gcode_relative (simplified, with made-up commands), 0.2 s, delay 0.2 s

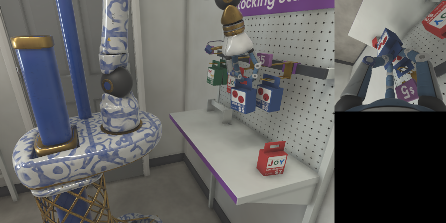R 422 -227 305, 31 -4 -95, 95 5 31, 20, tips 0 -1 143, 23 14 146, -24 12 146. Base. Camera -79 -716 461, 39 84 -38, 90 -43 -2

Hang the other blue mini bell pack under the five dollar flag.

G91 G1 X1.5 Y-2.3 Z0.9 A-0.2 B-0.2 C-0.6 S18.7
